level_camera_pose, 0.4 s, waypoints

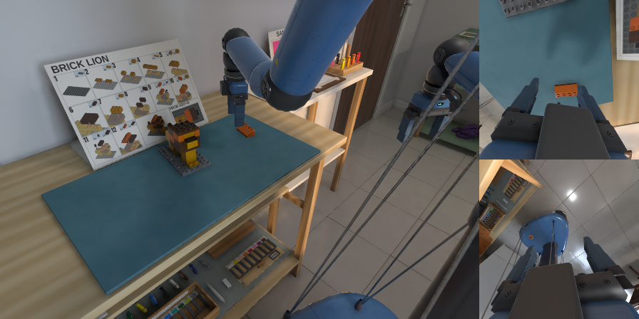R 510 434 737, 0 100 0, 98 0 21, 94. L -4 449 863, 0 100 -1, -25 1 97, 77. Camera 539, 1 58 81, 100 -2 0
R628609434500600500598500521094 L499612466500600499475501597077

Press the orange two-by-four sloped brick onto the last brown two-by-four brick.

L508621475500600500446500584077
